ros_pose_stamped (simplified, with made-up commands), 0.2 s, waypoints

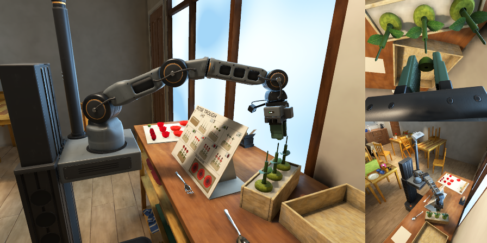R 627 -331 246, 9 -19 -98, 90 44 0, 24. Base. Camera 59 -864 500, 34 89 -28, 93 -36 0
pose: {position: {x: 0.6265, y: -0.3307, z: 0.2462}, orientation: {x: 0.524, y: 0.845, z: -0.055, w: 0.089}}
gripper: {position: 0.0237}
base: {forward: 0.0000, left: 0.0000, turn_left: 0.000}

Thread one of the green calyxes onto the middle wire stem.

pose: {position: {x: 0.6284, y: -0.3314, z: 0.2402}, orientation: {x: 0.525, y: 0.845, z: -0.055, w: 0.089}}
gripper: {position: 0.0000}
base: {forward: 0.0002, left: 0.0000, turn_left: 0.000}
